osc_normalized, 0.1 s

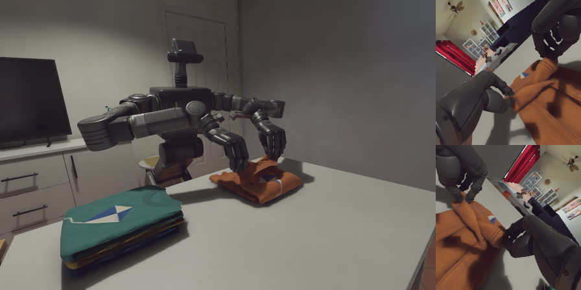R 580 -84 86, 23 6 -97, 93 29 24, 0, tips 19 46 122, 23 61 127, 4 57 125, -13 51 122, -28 52 109. L 579 71 87, 24 -8 -97, -93 26 -25, 0, tips 16 -38 124, 22 -52 126, 9 -53 127, -13 -47 122, -28 -49 109. Base. Camera 1021 -463 293, -80 55 -22, 58 81 -7

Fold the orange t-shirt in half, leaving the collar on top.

[-0.038, -0.005, -0.022, -0.009, -0.030, 0.010, 1.00, 0.003, 0.007, -0.001, 0.000, 0.000, 0.000, 0.000, -0.007, -0.003, 0.000, 0.000, 0.000, 0.000, 0.000, 0.000, -0.040, 0.002, -0.022, 0.009, -0.028, -0.007, 1.00, 0.000, 0.000, 0.000, 0.000, 0.000, 0.000, 0.000, 0.000, 0.000, 0.000, 0.000, 0.000, 0.000, 0.000, 0.000, 0.000, 0.000, 0.000]
